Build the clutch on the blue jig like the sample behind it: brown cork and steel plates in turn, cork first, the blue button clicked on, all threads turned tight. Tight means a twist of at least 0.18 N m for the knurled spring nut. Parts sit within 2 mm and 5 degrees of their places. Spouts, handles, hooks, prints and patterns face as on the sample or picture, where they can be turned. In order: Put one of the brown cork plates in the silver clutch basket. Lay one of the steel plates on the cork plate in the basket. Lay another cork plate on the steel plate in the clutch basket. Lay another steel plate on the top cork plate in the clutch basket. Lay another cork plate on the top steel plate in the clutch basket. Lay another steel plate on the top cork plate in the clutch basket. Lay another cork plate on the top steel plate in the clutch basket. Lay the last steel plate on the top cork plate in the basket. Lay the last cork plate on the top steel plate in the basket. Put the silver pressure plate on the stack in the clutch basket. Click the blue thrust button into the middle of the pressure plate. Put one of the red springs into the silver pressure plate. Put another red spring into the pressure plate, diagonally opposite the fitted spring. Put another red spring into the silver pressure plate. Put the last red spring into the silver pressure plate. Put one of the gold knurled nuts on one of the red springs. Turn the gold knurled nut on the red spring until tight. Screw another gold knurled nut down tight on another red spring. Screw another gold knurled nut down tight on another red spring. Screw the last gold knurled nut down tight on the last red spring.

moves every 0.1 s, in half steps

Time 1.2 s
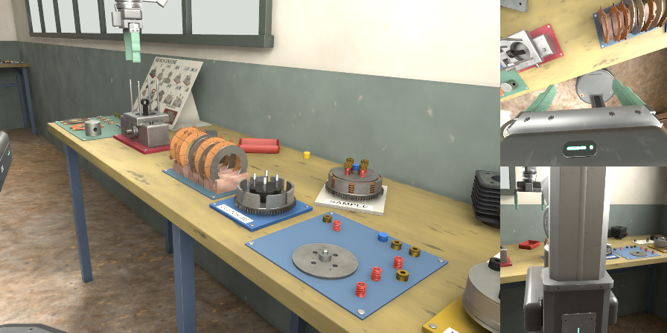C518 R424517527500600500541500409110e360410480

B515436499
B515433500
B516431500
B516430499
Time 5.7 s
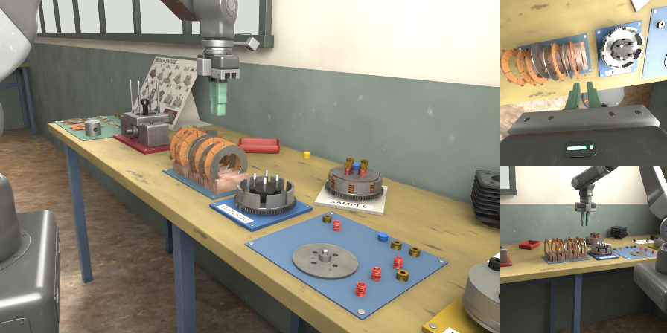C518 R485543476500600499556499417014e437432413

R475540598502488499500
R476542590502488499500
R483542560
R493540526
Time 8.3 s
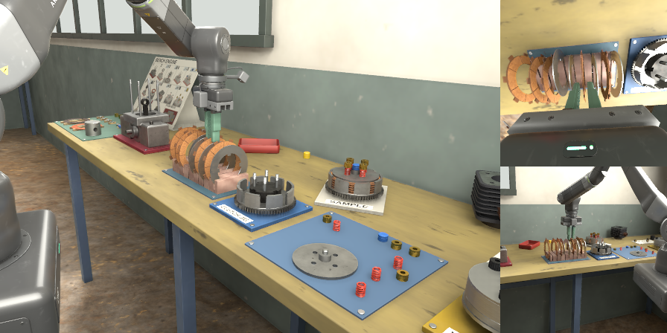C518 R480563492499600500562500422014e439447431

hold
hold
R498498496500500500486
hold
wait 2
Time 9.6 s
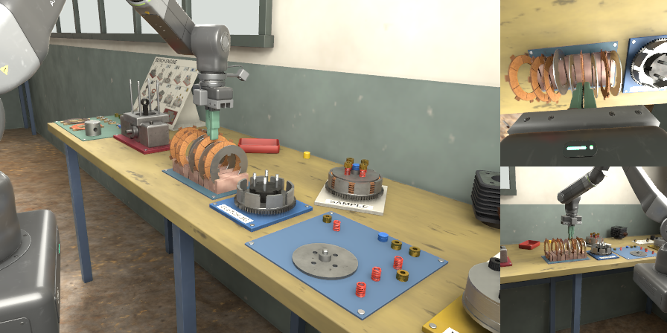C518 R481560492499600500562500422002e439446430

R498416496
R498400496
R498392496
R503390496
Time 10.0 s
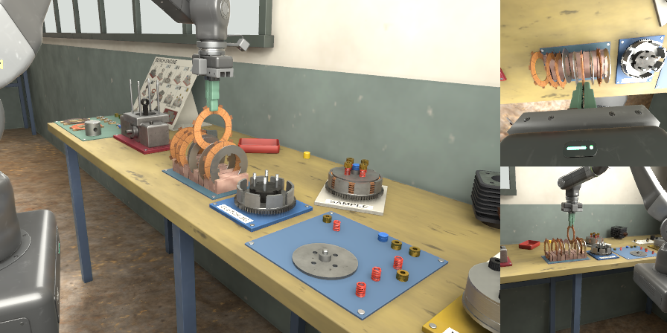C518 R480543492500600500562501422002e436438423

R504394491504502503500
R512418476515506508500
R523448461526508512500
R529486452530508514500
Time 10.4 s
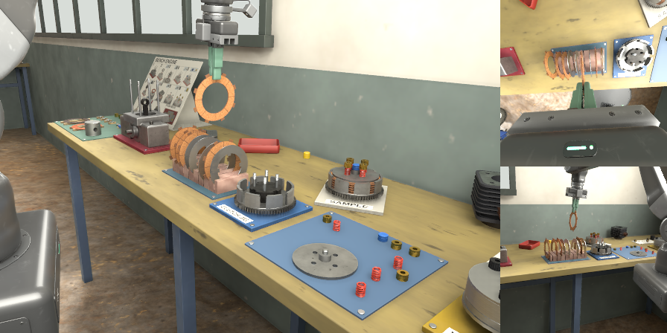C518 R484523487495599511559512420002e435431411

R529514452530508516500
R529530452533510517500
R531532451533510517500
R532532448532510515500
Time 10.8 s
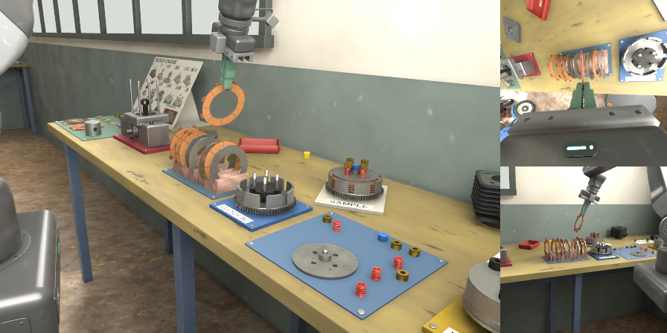C518 R490528477484592535550538422002e441427401

R532532448530508516500
R530532449532508515500
R531530451533510517500
R533528450533510517500
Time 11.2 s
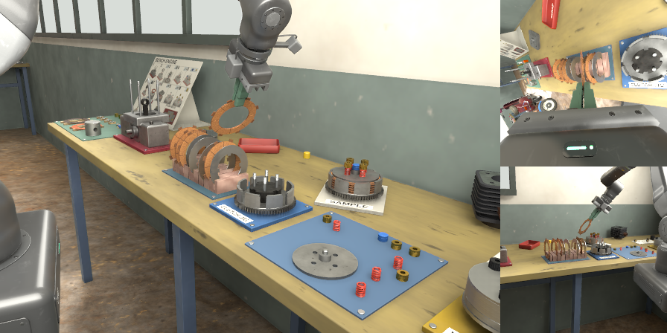C518 R497535467477579557539561431002e450428395

R532530448530508516500
R530530449530508516500
R531528451533510517500
R532528448533510517500
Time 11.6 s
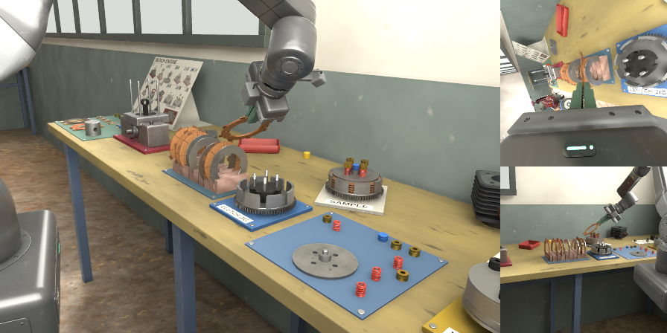C518 R505542456472560575526580446002e465434390

R534530447533508517500
R534532447532508515500
R533540450532510515500
R524562459525508514500
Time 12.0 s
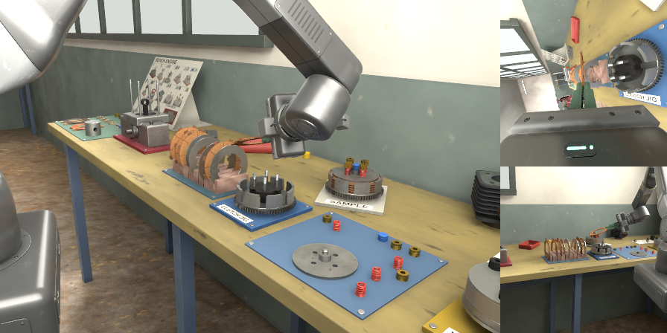C518 R513550445472536589512593466002e483446383

R517580471518504509500
R509572487509502504500
R502552495
R496526500
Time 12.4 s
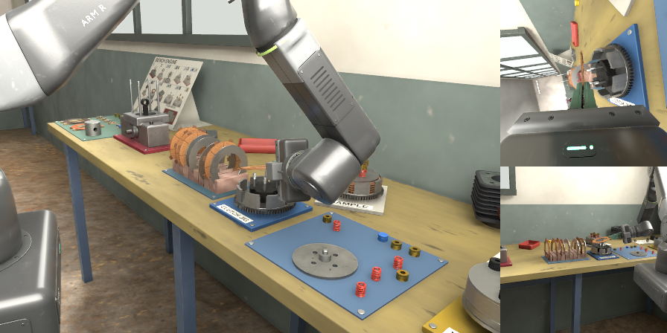C518 R515565441473527592507596474002e496460381

hold
hold
hold
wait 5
R498500501
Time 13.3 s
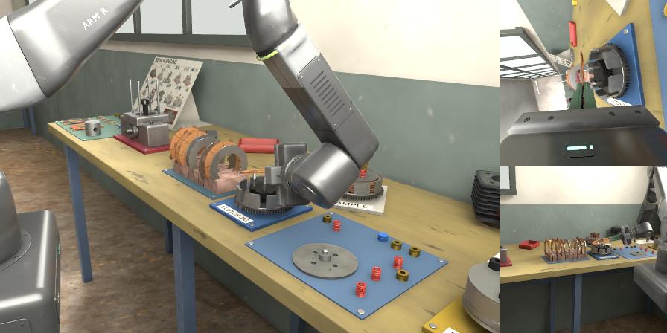C518 R515566441473528592507596473002e496461382

hold
hold
R497498499502500499500
hold
R497502499
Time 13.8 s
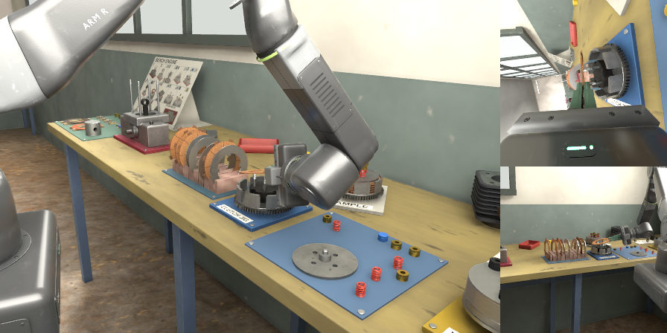C518 R515566441473527592507596474002e497461382

R499514498
R501528497
R501532497
R499528498
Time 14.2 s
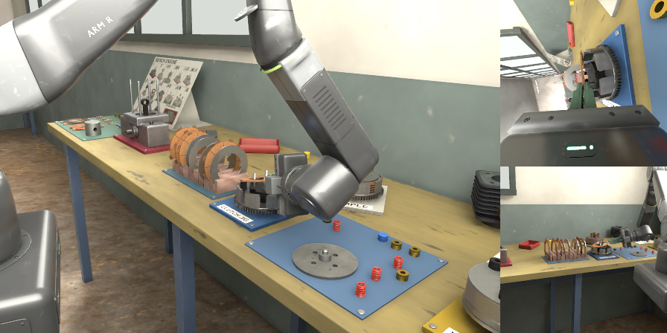C518 R515571441473527592507596474002e500466382

R497516499
R497508499499502498510
R497502499500502500507
R498498501500500500500
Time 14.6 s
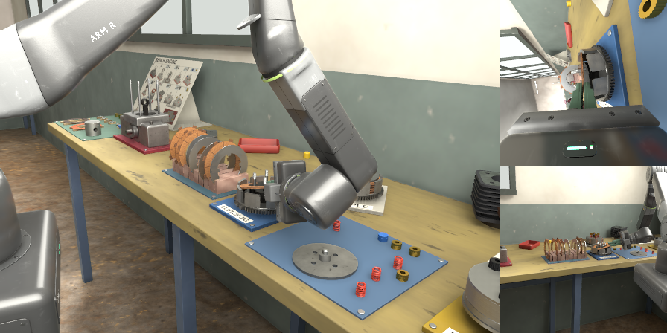C518 R515574441473527592507596474012e501468382

R500498500
hold
hold
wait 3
R501496488
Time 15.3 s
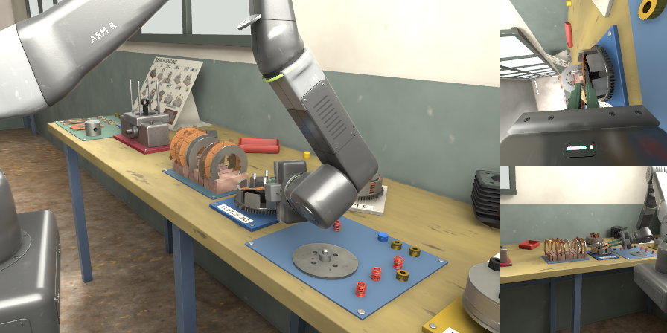C518 R515573441473528592508596474008e501468382

R503492479
R504490473
R505492475
R504494485
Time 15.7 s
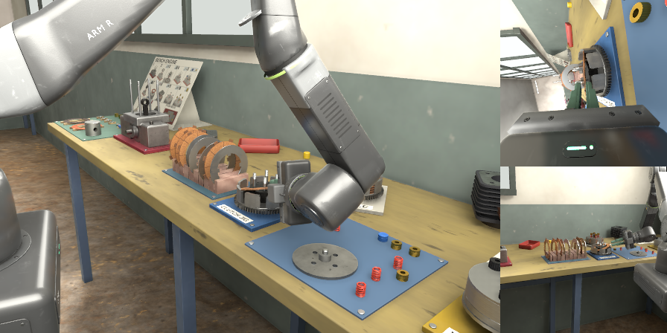C518 R517572436473527592508596474008e501466379

hold
hold
hold
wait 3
R496494502495500498500
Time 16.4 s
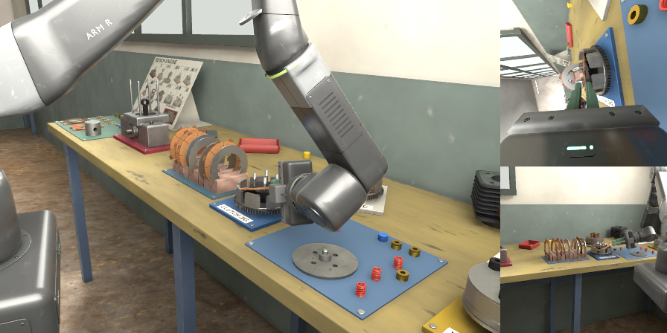C518 R517572435473528592508596473008e501466378

R496490506489500496500
R495484512481500494500
R495482516474500493500
R493488522471500492500
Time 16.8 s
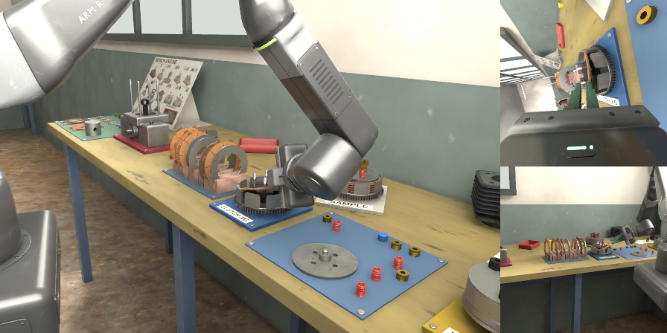C518 R516569438475543587512590459008e494458381

R492500524473500491500
R496512518481500494500
R496520509489500496500
R497526504
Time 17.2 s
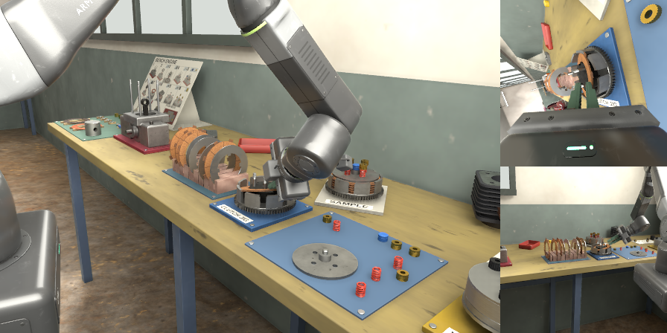C518 R515572441477554581515584448008e490454386

R498522501
R499512498
hold
hold
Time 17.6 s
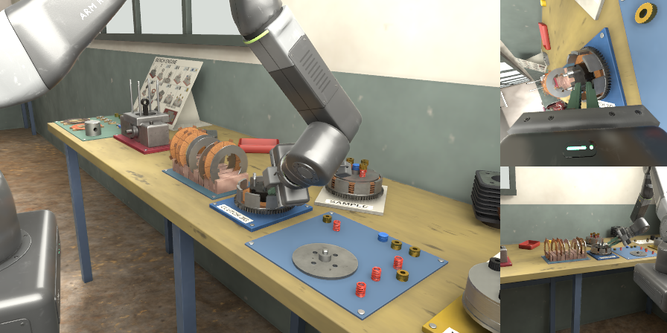C518 R515574441477554581515584448008e491456387

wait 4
R498482501
R496464504497500499506
R486456516488496495500
R478458531478492488500
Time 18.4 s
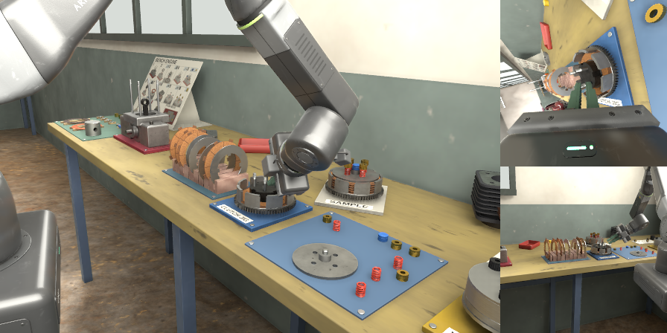C518 R515569443477557579517582445008e486450388

R472468541473488487500
R470478542470488486500
R470484542470488484500
R470482542470488484500
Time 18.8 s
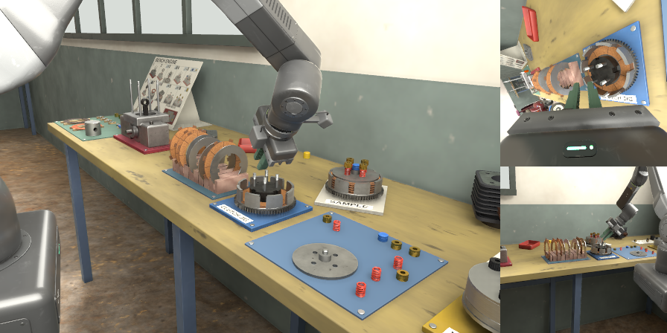C518 R508563452478575562531566431014e472441396

R472482541470488486500
R473482540470488486500
R471482539471488483500
R471482539471488483500
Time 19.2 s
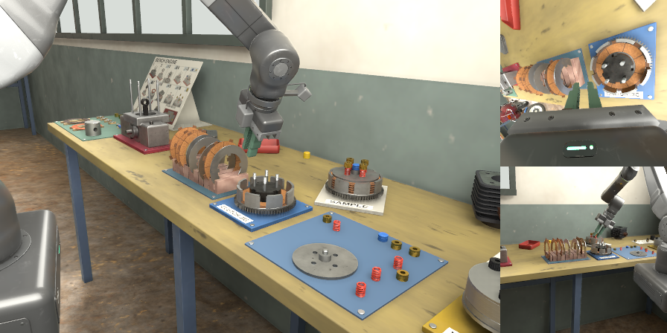C518 R502560461482589542544545422014e459437404

R472480539470488486500
R472480539470488486500
R472480539470490484500
R472480539471490483500
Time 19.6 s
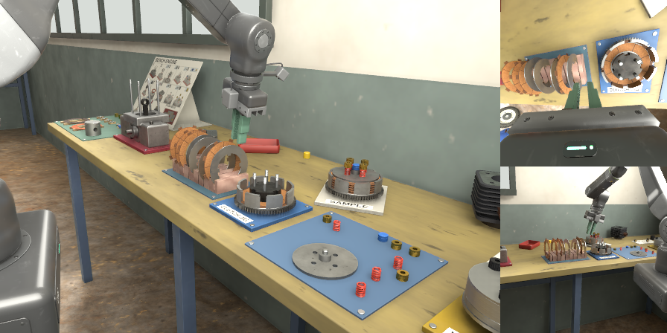C518 R496556470491598520555522419014e449436412

R474482538472488485500
R477486534473488487500
R484506522482492491500
R491524509491496496500
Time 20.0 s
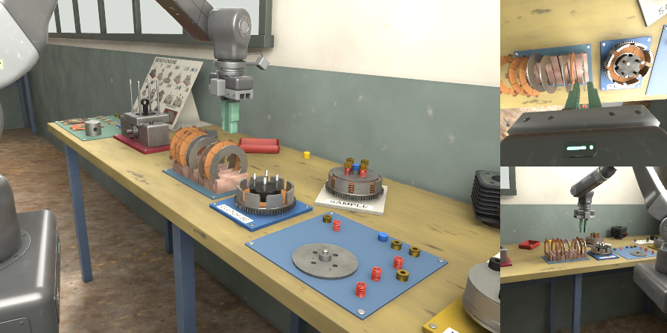C518 R492554477499600501562501422014e443439420

R498520501
hold
hold
hold
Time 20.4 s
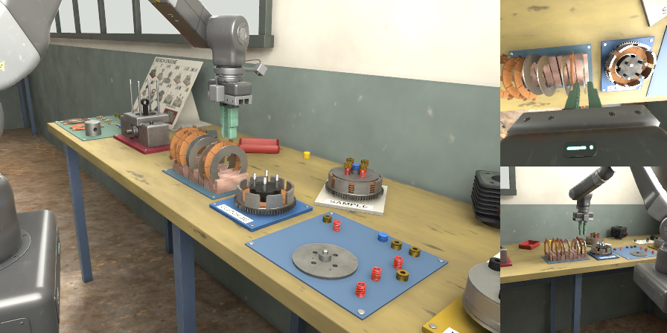C518 R492557478500600500562500422014e444441422

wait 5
R498498496
R500498496
hold
hold
hold
R498512496
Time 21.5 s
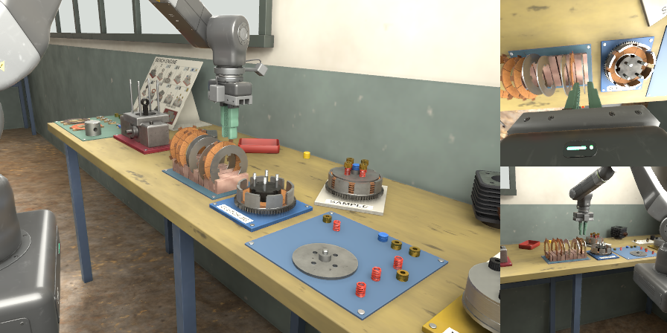C518 R492557477500600500562500422014e444441422

R498526496
R499532498
R501526497
R500518496
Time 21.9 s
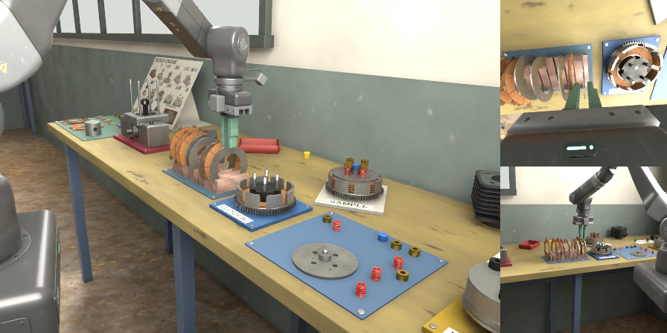C518 R492563477500600500563500422014e445444425

hold
R499500498
R499498498500500500486
hold
hold
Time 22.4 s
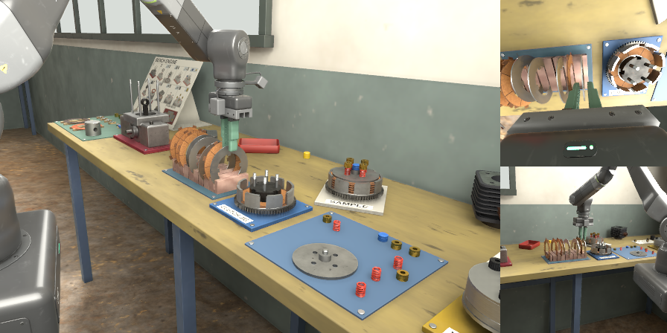C518 R492564477500600500562500422014e445444425

hold
hold
hold
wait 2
R499480498
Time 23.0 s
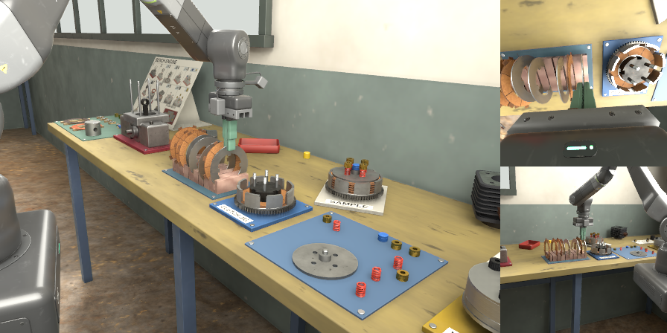C518 R492564477500600500562500422001e446444425

R498456496
R502426495503500501500
R504414491507500505500
R512444480515500512500
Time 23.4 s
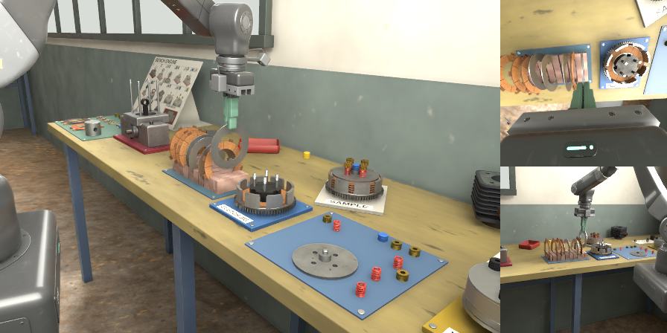C518 R492549476497600504562505422001e443438418

R520486469523500520500
R526510467527500522500
R526516467528500524500
R523516466528500524500
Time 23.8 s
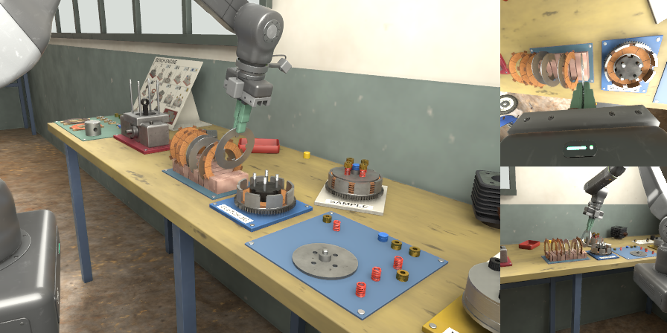C518 R498552470480595523559531425001e451437411

R525514465530498523500
R525514465530498523500
R527514464528500524500
R525514465528500524500
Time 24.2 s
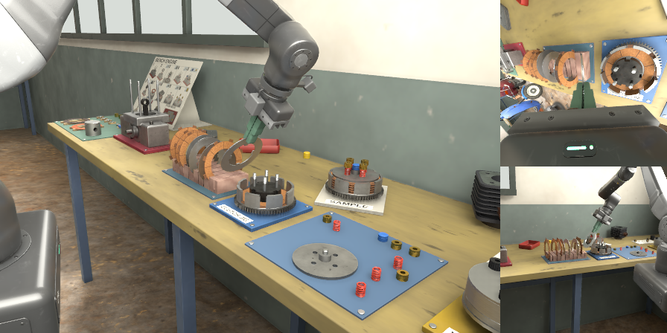C518 R504555462464583542552556435001e464441405

R525514465527498522500
R525512465529498521500
R527512464530500523500
R526512462528500524500
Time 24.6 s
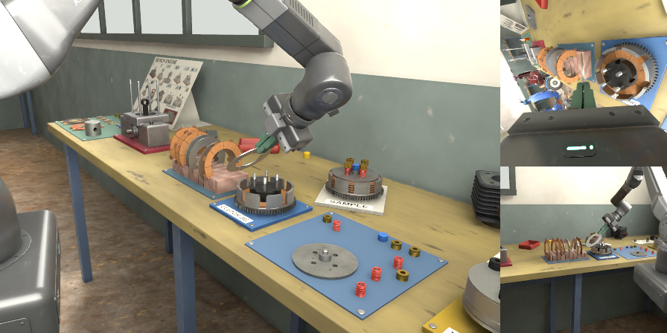C518 R509558456452567556543574448001e478448400

R527512464528500524500
R525512465528500524500
R527512464528500524500
R527510464529500521500
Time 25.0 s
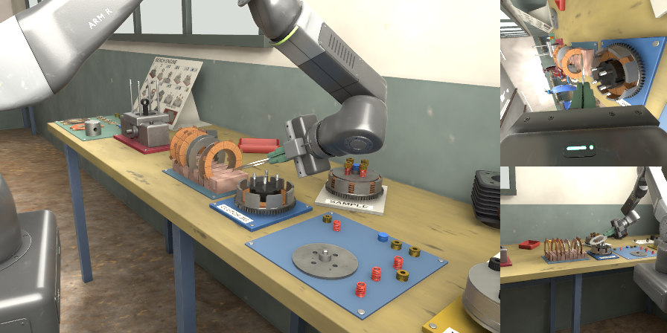C518 R515561449442545568528589465001e492461394

R525512465526498520500
R517520476519498515500
R507528487511500508500
R500518496
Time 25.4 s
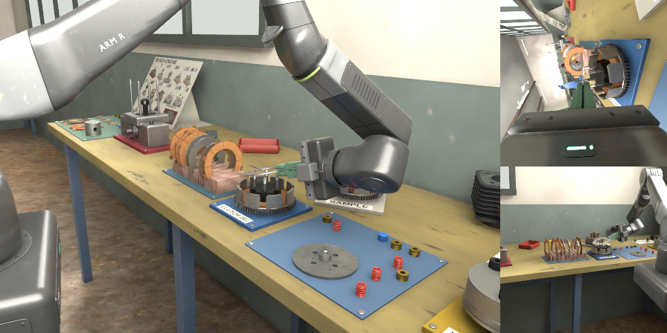C518 R519566443437527573517596479001e501472390

R497506499
hold
hold
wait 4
R497498499501500502500
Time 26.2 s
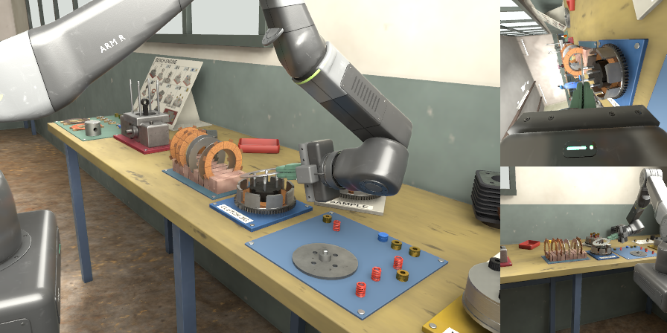C518 R519566443437528573517596478001e502473390

R498498501
hold
hold
hold
R498514501
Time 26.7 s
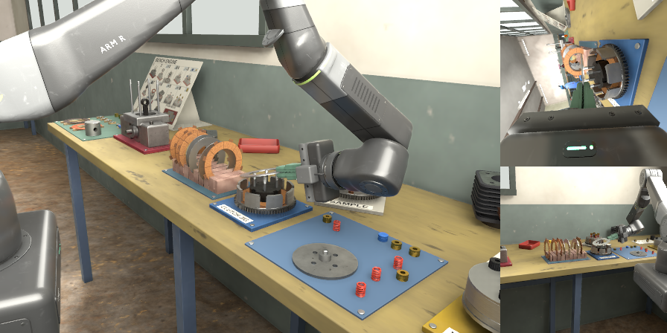C518 R519566443437527573517596479001e502474390

R498528501500502500500
R500532500
R499526498
R499518498
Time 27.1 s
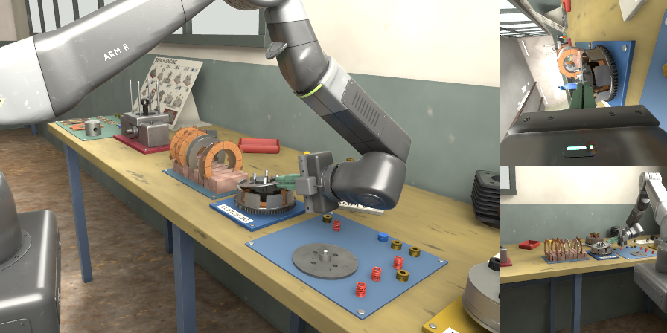C518 R519572444437527573516596478001e504478391

R497508499501500497510
R498502501501500497507
R498498501500500500500
hold
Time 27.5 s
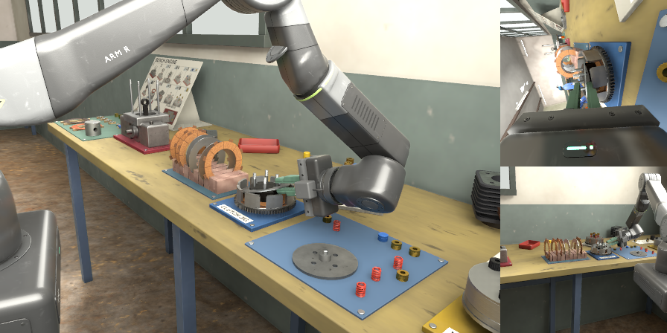C518 R519574444438528573518596478011e504479391

hold
hold
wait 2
R506494490
R512492480
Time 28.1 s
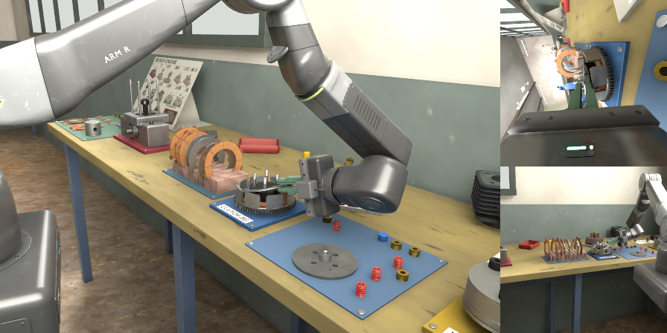C518 R520573443438528573517596478007e504479390

R517490476
R514490479
R510494488
R503498496
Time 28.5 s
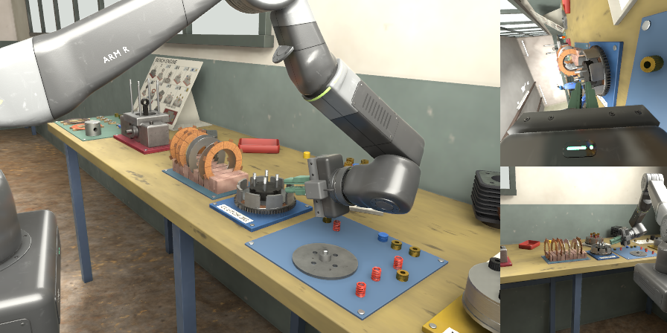C518 R524572439438527573517596478007e505479387

hold
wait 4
R496478502
R491458509496500497507
R472454532487500488500
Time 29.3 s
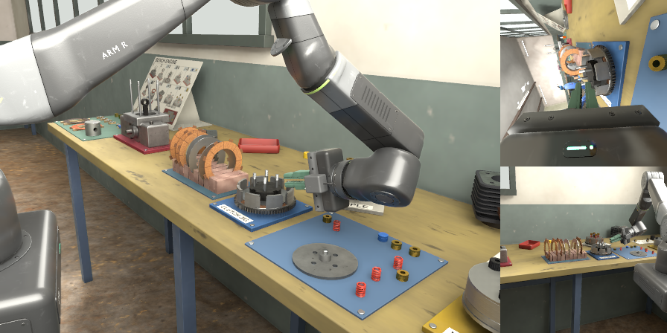C518 R523568440438529573518596478007e503475388

R451462558478500482500
R440472573473500478500
R438480576469500475500
R438482576469502475500
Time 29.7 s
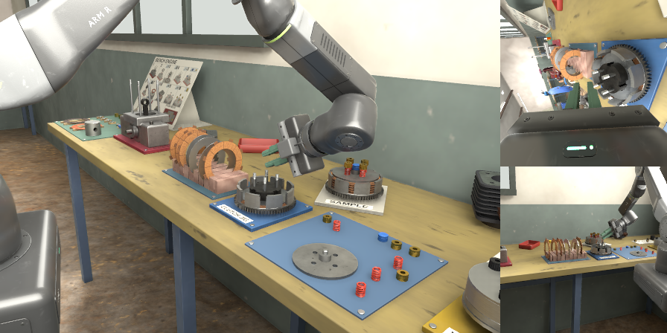C518 R511562454444551565532586460014e488458398

R438482576469502475500
R440482575469500475500
R440480575469500475500
R440480575472500476500
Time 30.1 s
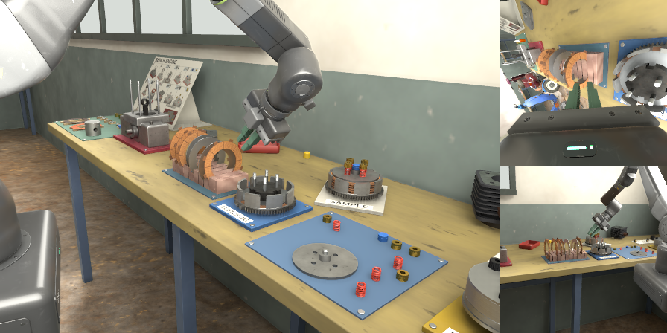C518 R498558471456574551546567442014e468445408

R439480574472500476500
R440480573469502475500
R440480573469502475500
R440478573471500474500
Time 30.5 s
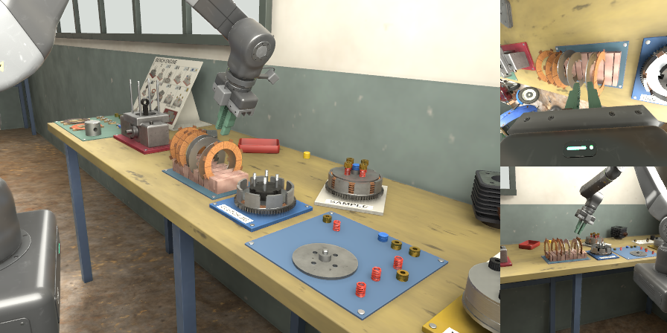C518 R485554487472590533556544430014e450440417

R442478572469500475500
R442476572470502477500
R441480570472502476500
R444494566472500476500
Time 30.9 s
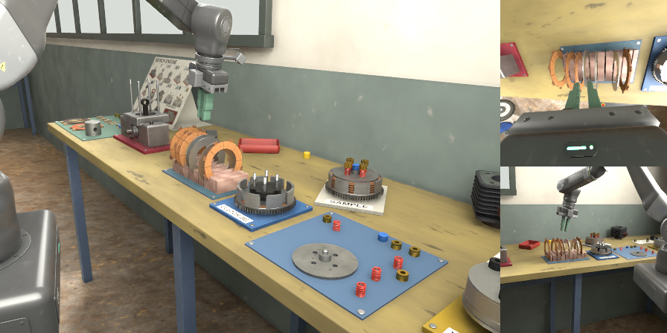C518 R472549503489599512562516423014e436443428

R451514558476500479500
R472532537485502488500
R488540511
R499526498500500500500
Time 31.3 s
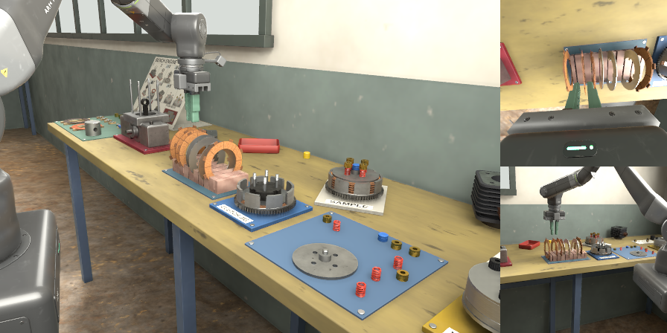C518 R465555512500600500562500421014e430451438

hold
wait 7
R498498496
hold
hold
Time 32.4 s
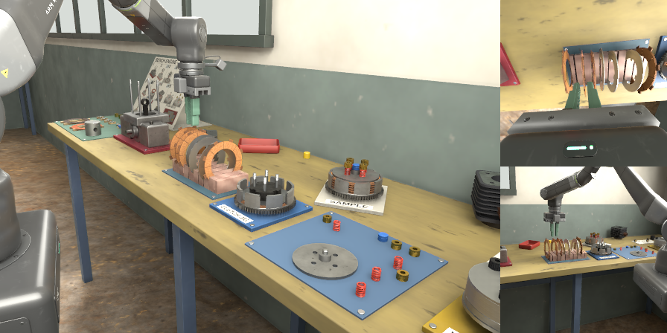C518 R465557511500600500562500422014e430452439

hold
R500510496
R498522496
R498528496
R498524496
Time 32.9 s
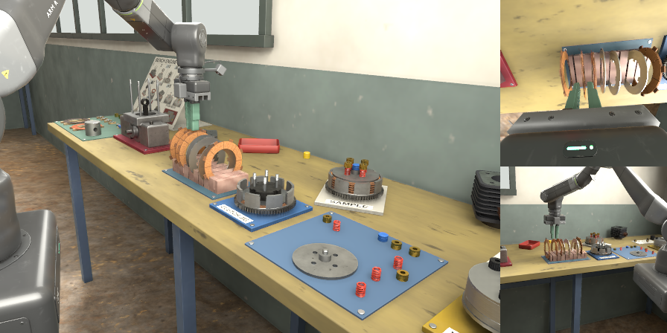C518 R465561511500600500562500422014e431453440

R498516496
hold
hold
R499498498500500500486
hold
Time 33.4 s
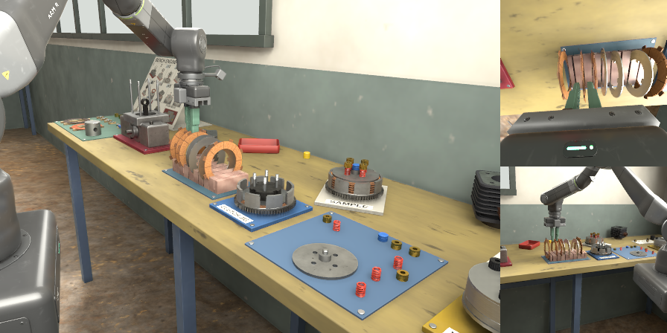C518 R465563511500600500562500422014e431454441

hold
hold
hold
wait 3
R499478498
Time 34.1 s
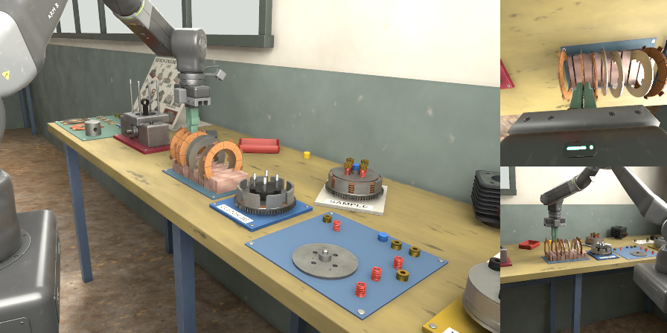C518 R465563511500600500562500422002e431454441

R499454498
R498426496
R498406496
R500394496
